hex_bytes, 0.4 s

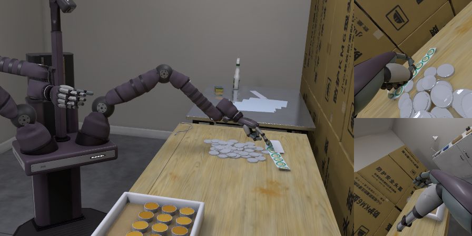R -327 332 1418, 100 9 -2, 0 -14 -99, 114, tips 15 -24 137, 21 109 141, 4 109 141, -13 110 136, -28 111 118. L 423 671 1878, 30 94 -16, -83 34 44, 0, tips 34 -89 105, 29 -118 140, 5 -31 67, -8 -30 61, -21 -30 56. Camera 727, 1 28 96, 100 -4 0

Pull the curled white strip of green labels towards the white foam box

7FF8008048008008000008008008008008008008008008008008008008008008007346A0A9C7377C975CFFF800800800800800800800800800800800800800800800
